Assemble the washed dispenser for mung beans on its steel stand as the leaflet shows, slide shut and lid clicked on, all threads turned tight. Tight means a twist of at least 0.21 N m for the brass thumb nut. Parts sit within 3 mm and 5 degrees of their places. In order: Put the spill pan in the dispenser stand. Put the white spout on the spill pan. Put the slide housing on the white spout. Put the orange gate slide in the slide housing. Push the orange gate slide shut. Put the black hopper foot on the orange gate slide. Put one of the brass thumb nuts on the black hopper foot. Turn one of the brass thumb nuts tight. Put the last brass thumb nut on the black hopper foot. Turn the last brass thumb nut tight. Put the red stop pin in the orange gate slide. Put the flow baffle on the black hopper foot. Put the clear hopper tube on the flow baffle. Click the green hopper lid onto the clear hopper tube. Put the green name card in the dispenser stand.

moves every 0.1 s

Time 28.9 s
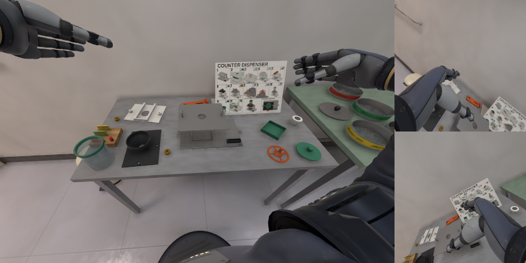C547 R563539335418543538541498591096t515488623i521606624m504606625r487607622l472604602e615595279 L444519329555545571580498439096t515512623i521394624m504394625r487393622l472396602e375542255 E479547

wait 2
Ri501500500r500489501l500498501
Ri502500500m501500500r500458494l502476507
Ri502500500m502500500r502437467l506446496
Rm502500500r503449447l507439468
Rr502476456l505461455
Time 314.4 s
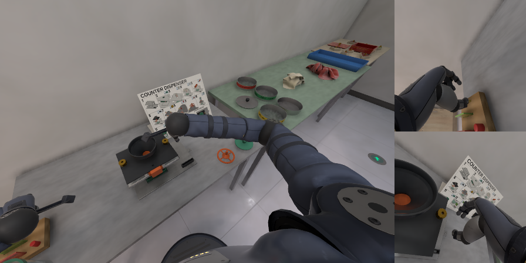C547 R475619351508598517456488589038t515520624i524573625m506573625r490541566l479539559e562587326 L352641273457589484567520429022t515478624i515426625m506456574r490460566l479461560e364564197 E479547

R542526501509487493500e551498487 L516513461490506495500t500499500i500504500m500501500
R542530498509487493500e549497484 L511512470490506495500t502485497i502517497m500500498r500500498l500500499
R541531497509488493500e546497481 L507509480491505496500t500499500i500501500m500499500r500499500l500501500
R540532497508488493500 L504506490492504496500t500502501i500497501r500500501
R537530498507488493500 L501504496495503497500r500500501l500500501
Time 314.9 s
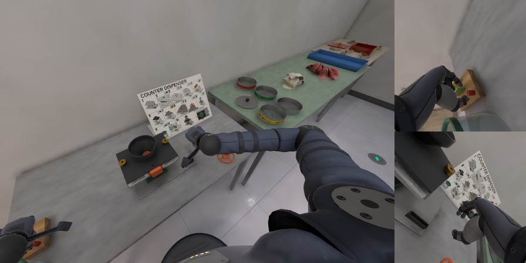C547 R498634351514592537434481572038t515520624i524573625m506573625r490541566l479539559e588586317 L358647258462588473560502420017t515476624i516431625m506456574r490460566l478461559e365560189 E479547

R533527499506490493500
R528521499505492494500
R521516500504494496500
R514510500502496497500
R507505500
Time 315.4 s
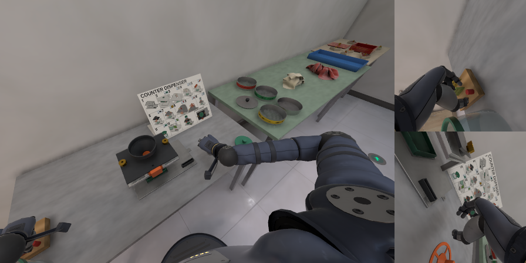C547 R512645351517587547422483560038t515520624i524573625m506573625r490541566l479539559e600584309 L358647258462588472559500419021t515478625i516429626m506456574r490460566l478461560e365560189 E479547

hold
R500500500500500500500
hold
L500501500
L500503500499500500500
L499505499
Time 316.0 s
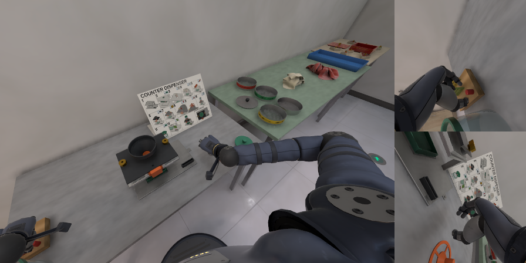C547 R512645351517587547422483560038t515520624i524573625m506573625r490541566l479539559e601584309 L358648258462588472559500419021t515478625i516429626m506456574r490460566l478461560e365560189 E479547

L499506499
L499506499
L499505499
L499505499
L499505499
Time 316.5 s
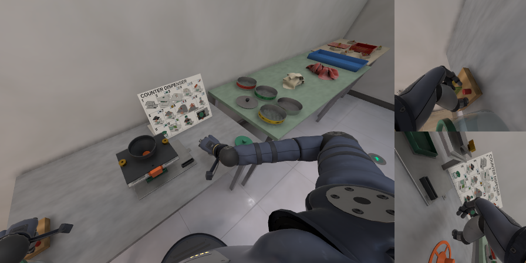C547 R512645351517587547422483560038t515520624i524573625m506573625r490541566l479539559e601584309 L358651258462588472559499419021t515478625i516429626m506456574r490460566l478461560e365561190 E479547

L499505499
L499505499
L499505499
L499505499
L499505500
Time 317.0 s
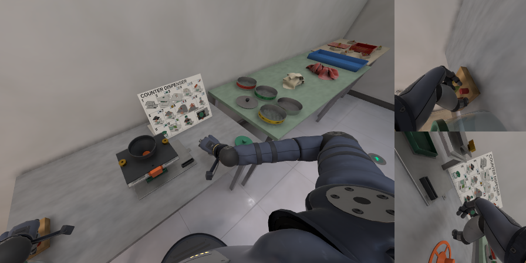C547 R512645351517587547422483560038t515520624i524573625m506573625r490541566l479539559e601584309 L357654257462588472559499419021t515478625i516429626m506456574r490460566l478461560e365562191 E479547

hold
hold
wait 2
Lt500496500i499504500
Lt500493500i499506500
Li500506500
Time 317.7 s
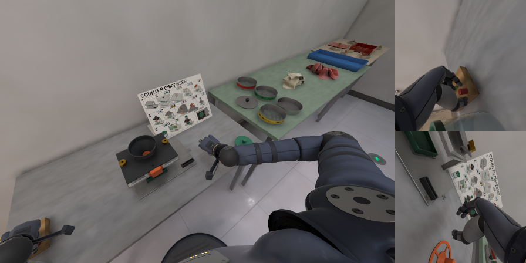C547 R512645351517587547422483560038t515520624i524573625m506573625r490541566l479539559e601584309 L357655257462588472559499419016t515475625i515432626m506456574r490460566l478461560e365562191 E479547

Lt500494500i501507500
Lt500495500i501507500
Lt500495500i501507500
Lt500495500i501507500
Lt500498499i500503499
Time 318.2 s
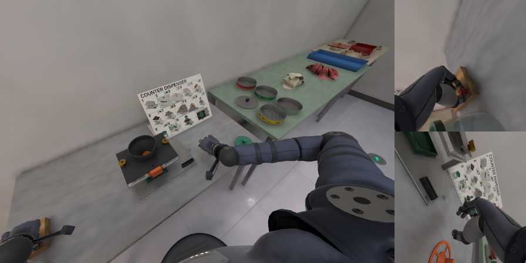C547 R512645351517587547422483560038t515520624i524573625m506573625r490541566l479539559e601584309 L357655257462588472559499419005t515468625i516440627m506456574r490460566l478461560e365562191 E479547

Lt500494498i500507497m500500499r500500499l501500499
Lt501489497i501510496m500500497r500500497l501500497
Lt501487496i502512496
Lm500500497r500500497l501500497
Lm500500497r500500497l501500497
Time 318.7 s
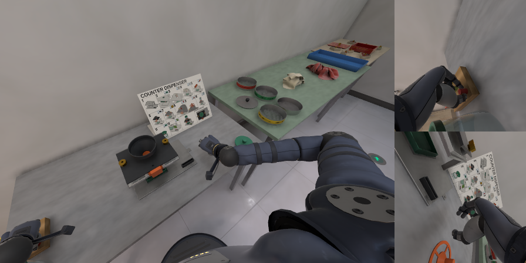C547 R512645351517587547422483560038t515520624i524573625m506573625r490541566l479539559e601584309 L357655257462588472559499419004t515467624i516441626m506456571r490460563l479461557e365562191 E479547

L500495500i502512496m500500497r500500497
L500489500
L500485500m500500497r500500497l500500498
L500484500
L502483505500503500500
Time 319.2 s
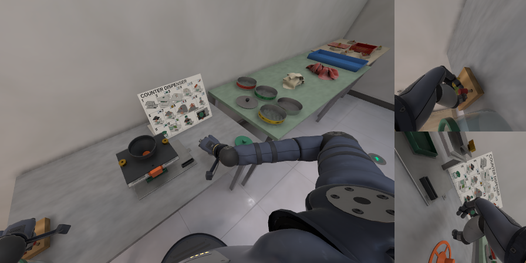C547 R512645351517587547422483560038t515520624i524573625m506573625r490541566l479539559e601584309 L357649257462588472559499419004t515467624i516441626m507456567r491460559l479461553e365560188 E479547

L503480513500507500500m500500497r500499498l500499498
L508476524500511500500
L513472533500513500500
L520471537500514500500m500499498r499499499l500499499
L523471538500515500500
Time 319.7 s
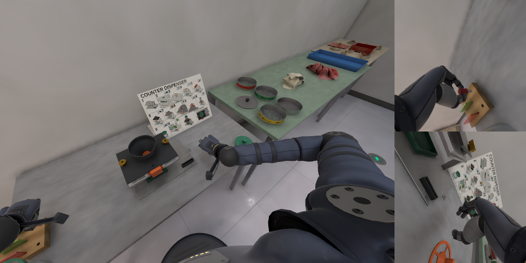C547 R512645351517587547422483560038t515520624i524573625m506573625r490541566l479539559e601584309 L363635272457588480541499409004t515467624i516441626m507455564r490459557l479460551e365559190 E479547

L527471536500516500500
L531472533500516500500r500498499l500499500e495500520
L535474530500517500500
L538475528500517500500
L542477523500518499500
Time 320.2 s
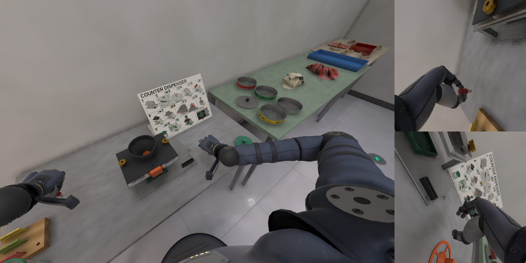C547 R512645351517587547422483560038t515520624i524573625m506573625r490541566l479539559e601584309 L380620290453588494511499401004t515467624i516441626m507454563r490457556l478458551e362560202 E479547

L544478520500518499500
L546481517500518500500
L548483514500518500500
L550485511500518499500e502500531
L551488508501518499500e503500531
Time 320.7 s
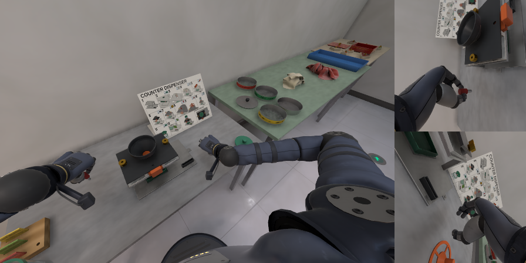C547 R512645351517587547422483560038t515520624i524573625m506573625r490541566l479539559e601584309 L406610300454588510476499403004t515467624i516441626m507454563r490457556l478458551e362562217 E479547

L551491506501518500500e505500534
L551493505500519500500
L551496505500519500500
L549499505500518499500
L546503506500518499500
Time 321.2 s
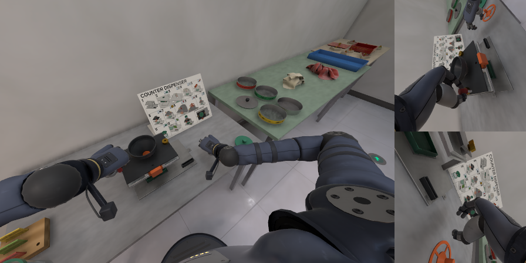C547 R512645351517587547422483560038t515520624i524573625m506573625r490541566l479539559e601584309 L435607304461588526444499417004t515467624i516441626m507454563r490457556l478458551e366563237 E479547

L542506509500519500500
L535510513500519500500
L528513518500518499500e508503517
L517515520500516499500
L508514520500515499500
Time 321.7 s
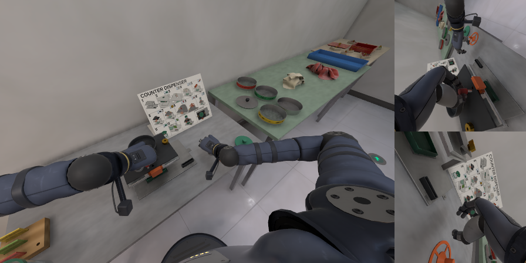C547 R512645351517587547422483560038t515520624i524573625m506573625r490541566l479539559e601584309 L452612311471588537421499439004t515467624i516441626m507454563r490457556l478458551e372566250 E479547

L502511515500512499500t503488497
L499507508501508499500
L498504503501504500500
hold
hold
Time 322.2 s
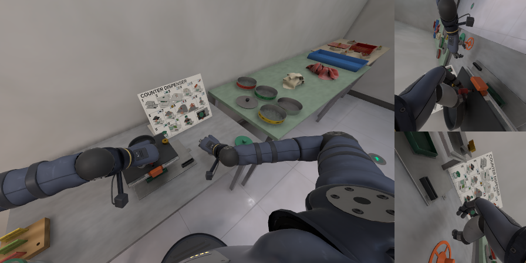C547 R512645351517587547422483560038t515520624i524573625m506573625r490541566l479539559e601584309 L453616317477588541412500452004t516467625i516441626m507454563r490457556l478458551e372566249 E479547

hold
L500501500499500499500
L500504500
L500505500
L500505500
L500505500
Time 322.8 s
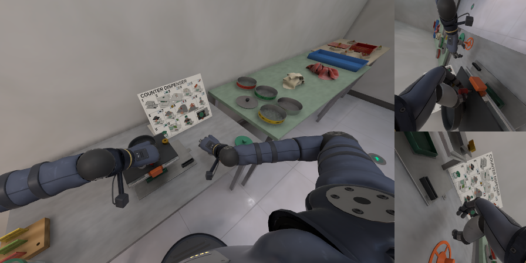C547 R512645351517587547422483560038t515520624i524573625m506573625r490541566l479539559e601584309 L453618317478589541412500452004t516467625i516441626m507454563r490457556l478458551e372567249 E479547

L500505500
L500505500
L500505500
L500505500
L500505500
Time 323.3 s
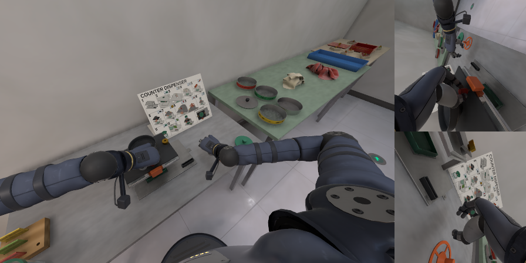C547 R512645351517587547422483560038t515520624i524573625m506573625r490541566l479539559e601584309 L453621317478589541412500452004t516467625i516441626m507454563r490457556l478458551e372569249 E479547

L501505499t501488496
L501504499
L500503500
hold
hold
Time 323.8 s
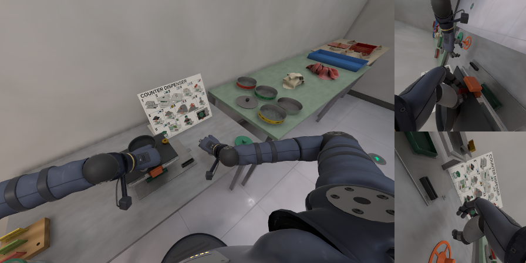C547 R512645351517587547422483560038t515520624i524573625m506573625r490541566l479539559e601584309 L453623317478589541412500452004t515467624i516441626m507454563r490457556l478458551e373570249 E479547

hold
Rt501498501i500503501m500498499
Rt500489502i498513502m499485491
Rt500478501i495523501m499475474
Rt500473499i495527498m500474460
Rt501478497i494519496m502486462
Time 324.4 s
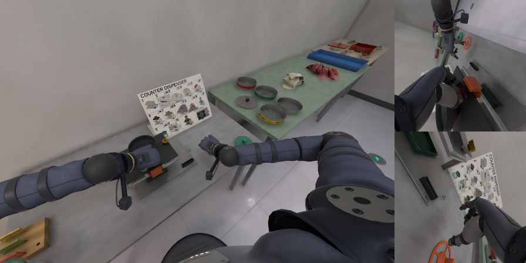C547 R512645351517587547422483560062t515496625i519600626m506545591r490541566l479539559e601584309 L453623317478589541412500452004t515467624i516441626m507454563r490457556l478458551e373570249 E479547

Ri496509497
Rm500499490
Ri499503499m500500497
Rm500500498
hold
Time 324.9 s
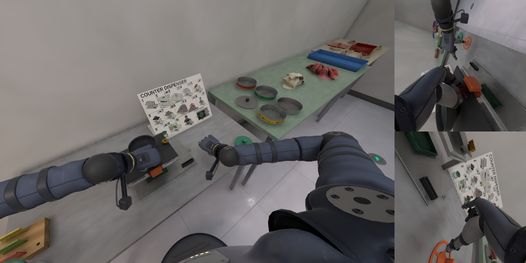C547 R512645351517587547422483560071t516488623i516605624m506544574r490541566l479539559e601584309 L453623317478589541412500452004t515467624i516441626m507454563r490457556l478458551e373570249 E479547

R506499500t499512501i499490501 Lt501494498i501506498
R516499501t499516501i499489501 Lt500501500i500501500
R528499501499499498500t500514501i500488501 Lt500501500i500498500
R539500501498498496500t500512500i500488500 Lt500502500i500497500
R542503502497496495500t500513500i500487500 L501495499t500503500i499496500
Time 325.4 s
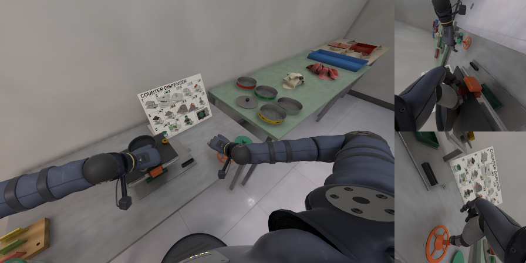C547 R524645351519587546421486559047t515505625i515590625m506544574r490541566l479539559e609577304 L453623317478589541412500452007t515469624i516439626m507454563r490457556l478458551e373570249 E479547

R536507503496494493500t500513500i500489500 L502487496t500507500i499491500m500500502r500501502l500501501
R526508504496494492500t500511500i500488500 L501479494500499500500t500506500m500502506r500503503l500500503
R514508503496496494500t500509500i500489500 L498474493500498499500m500501504r500502506l500501503
R506506501497497496500t500502500i500496500 L490472492500496498500m500501506r500501504l501502506
R502503500t501515497i502484497m500500498r500500498l500501498 L478474489500493497500m500499504
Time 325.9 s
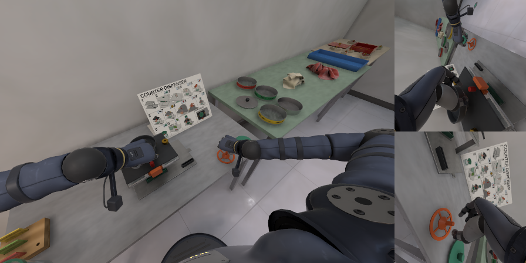C547 R536649353525587542414500552023t515521625i515573625m506543574r490541566l479539559e614571299 L451610313478589540415502448017t515476624i515430626m507456569r490460561l478460556e370565246 E479547

R500500500t500503500i500498500m499500500r500499500l501500500 L466481487500491497500r500500502l500500503e483486463
Rt501511498i501487498m500500499r500500499l501500499 L455491487500490497500m499500502r500500502l500500502e483489452
Rt500495501i499505501m500500501r500500501l500500501 L450502488500488498500m499500502r500500502e485495448
Rm500500501l500500501 L450511490501488499500r500500502e490500450
L453520492501488500500m500500502r500500502l501500501e494501457
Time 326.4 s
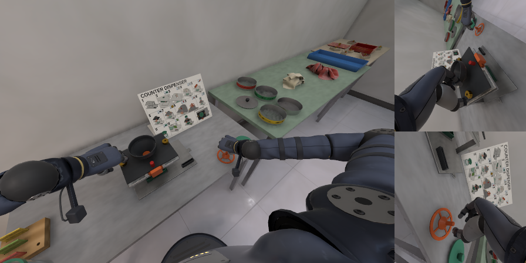C547 R536649353525587542414500552017t515524624i515569625m506543574r490540566l479539559e614571300 L425610307474590536428506431018t515476624i515430626m506456572r490460564l478461559e363561221 E479547

L456526494500487501500r500500502e498504468
L459532495500487502500e500507476
L462536496501487503500
L467536497501487503500m500500501
L473533499500489503500
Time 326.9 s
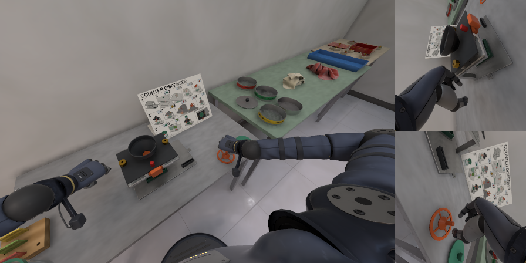C547 R536649353525587542415500552018t515523624i515570625m506543574r490540566l479539560e614571300 L404628304462588528446504416018t515476624i515430626m506456574r490460566l479461560e362564209 E479547

L479527500500491502500
L484520500501493502500
L490512500501496501500
hold
hold
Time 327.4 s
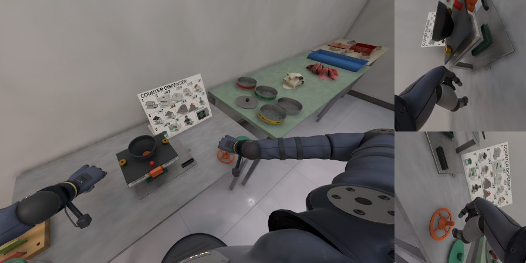C547 R536649353525587542415500552019t515523624i515570625m506543574r490540566l479539560e614571300 L398636304458587526454504411018t515476624i515430626m506456574r490460566l479461560e363568208 E479547

hold
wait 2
R501502501 L500500500
R501504501
R501505501
R501505501
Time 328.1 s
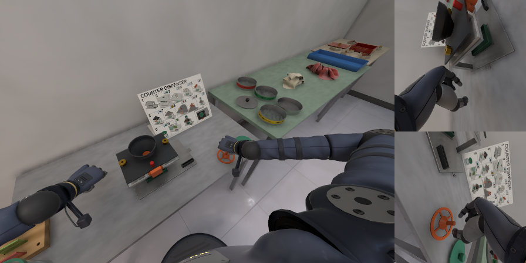C547 R537650353525587542415500552019t515523624i515570625m506543574r490540566l479539560e614572300 L398636304458587526454504412018t515476624i515430626m506456574r490460566l479461560e363568208 E479547

R501505501
R500505501499501500500
R500505501
R501504501500500500500
R501504501e499499502
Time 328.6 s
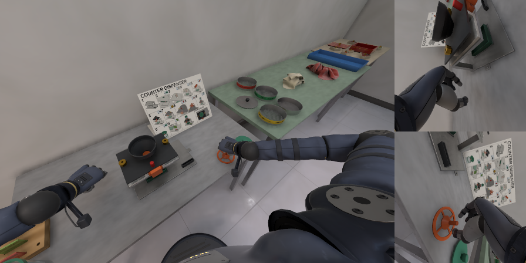C547 R537653354526587541415500553019t515523624i515570625m506543574r490540566l479539560e613573300 L398636304458587526454504412018t515476624i515430626m506456574r490460566l479461560e363568208 E479547

R501504501e498499503
R501505501
R501505501
R501505501
R501504501
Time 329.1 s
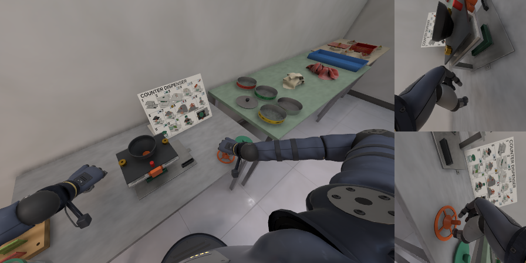C547 R538656354526587541415500552019t515523624i515570625m506543574r490540566l479539560e613573301 L398636304458587526454504412018t515476624i515430626m506456574r490460566l479461560e363568208 E479547

R500502500
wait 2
R500500500
Rt500505500i500497500
Ri500496500
Rt500505500i500496500
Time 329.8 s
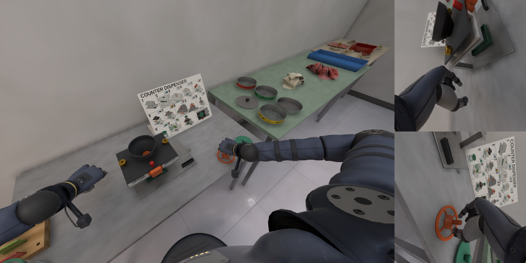C547 R538656355526587541415500552014t515526624i515568625m506543574r490540566l479539560e613573301 L398636304458587526454504412018t515476624i515430626m506456574r490460566l479461560e363568208 E479547

Rt500504500i500496500
Rt500504500i500496500
Rt500504500i500496500
Rt499504500i500495500
Rt499504500i500495500
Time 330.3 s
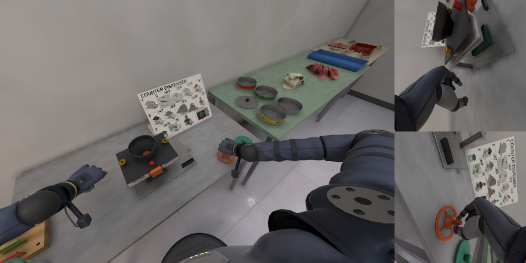C547 R538656355526587541415500552005t515532624i516562625m506543574r490540566l479539560e613573301 L398636304458587526454504412018t515476624i515430626m506456574r490460566l479461560e363568208 E479547

Rt499504500i500495500
Rt500504500i501495500
Rt501502499i501497499
Rt501507497i501493497m500500498r500500498l500500498
Rt501511496i501489496m500500497r500500497l501500497
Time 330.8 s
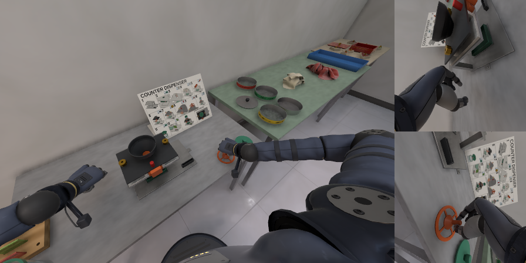C547 R538656355526587541415500552001t515534624i516558625m506544573r490540565l479539559e613573301 L398636304458587526454504412018t515476624i515430626m506456574r490460566l479461560e363568208 E479547

Rm500500497
Rt501511497m500500497r500500497l501501497
Rm500500497r500500497
R500499500m500500497l500500498
R499491500i502490496m500500497r500500497l500500498
R496482499
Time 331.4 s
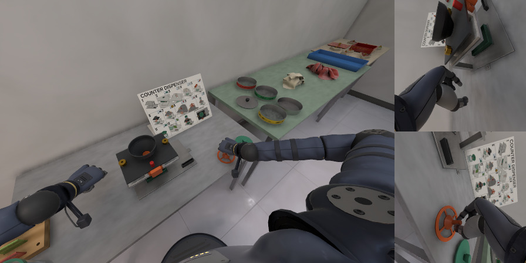C547 R537655355526587541415500552001t515535624i516558625m506544568r490540561l479540554e613573301 L398636304458587526454504412018t515476624i515430626m506456574r490460566l479461560e363568208 E479547

R487473497500499500500m500500497r500501497l500501498 L500500500
R478467495500498499500
R469464494500498499500m500500497r500501498l500501498
R464463493500497500500
R463464492500497500500
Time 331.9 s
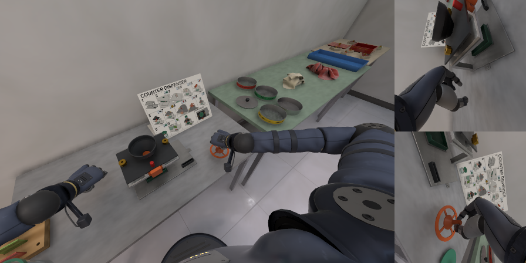C547 R524637352524587542413500549001t515535624i516558625m506544564r490541557l478541552e610571305 L398636304458587526454504412018t515476624i515430626m506456574r490460566l479461560e363568208 E479547

R463465492500497500500m500501498r499501499l500501499e479497523
R462465492500496500500e476497524
R461465492500495500500e473498524
R461466491500493500500e472497523
R462466492500492500500e472494522
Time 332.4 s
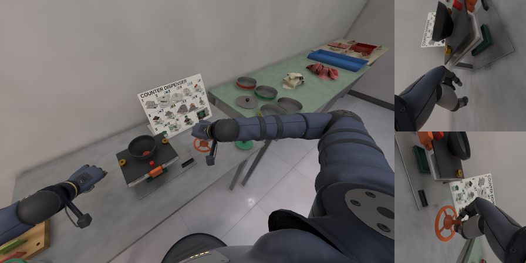C547 R503618347520587545409500541001t515535624i516558625m506545563r490542556l478542551e596570318 L398636304458587526454504412018t515476624i515430626m506456574r490460566l479461560e363568208 E479547

R462467492500491500500e469491521
R460469492500490500500e468488521
R458471491500488500500e467489519
R457474490500485500500
R455479489500484501500
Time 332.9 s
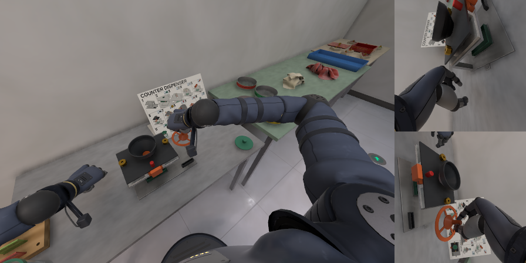C547 R480601342510587548402501520001t515535624i516558625m506545562r490542556l478542551e578564329 L398636304458587526454504412018t515476624i515430626m506456574r490460566l479461560e363568208 E479547

R454485488500483501500
R453490488500482500500
R453495488500482500500
R455500488500482501500e465498505
R458504489500483501500e469500503
